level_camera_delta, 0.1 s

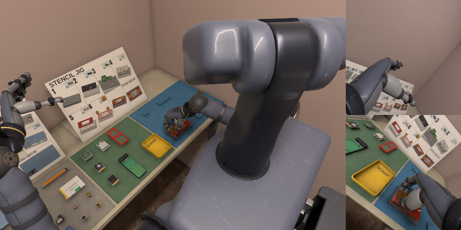R 1 778 699, 0 100 0, -85 0 53, 18, tips 14 31 124, 24 64 125, 6 63 124, -10 41 58, -21 41 52. L -354 383 492, 49 9 87, 82 29 -49, 96, tips 15 12 123, 21 -106 124, 4 -106 125, -13 -107 122, -28 -104 102. Base. Camera 824, 0 70 71, 100 0 0

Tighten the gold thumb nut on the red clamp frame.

R499500500500554500485t503511497i499493498m500496499r500501499l500501499 L499500500 B500500500
